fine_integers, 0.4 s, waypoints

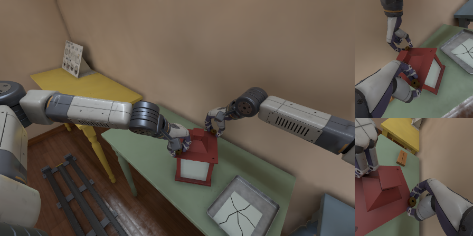R 614 56 971, 0 -1 -100, 61 79 -1, 29, tips 15 25 124, 24 69 125, 6 69 125, -10 41 64, -21 39 58. L 465 158 970, -1 1 -100, -89 46 1, 28, tips 15 -25 124, 24 -69 125, 6 -68 125, -10 -41 64, -22 -39 59. Base. Camera 129 31 1409, 73 28 -62, 36 -93 0
61436,5649,97062,10081,29719,-133,2923,1497,2450,12435,2369,6895,12543,635,6852,12547,-1037,4118,6391,-2141,3882,5814,46527,15753,96999,16269,-26864,-132,2834,1452,-2519,12427,2385,-6860,12503,629,-6848,12505,-992,-4092,6438,-2165,-3853,5902,0,0,0

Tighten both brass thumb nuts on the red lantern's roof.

61527,5611,97017,-920,31412,-83,2929,1426,2485,12439,2366,6902,12542,632,6844,12550,-1034,3990,6605,-2093,3945,5953,46710,15746,96992,24678,-19430,-67,2822,1465,-2496,12430,2381,-6802,12503,627,-6831,12499,-999,-4005,6605,-2140,-3861,5938,29,91,-8
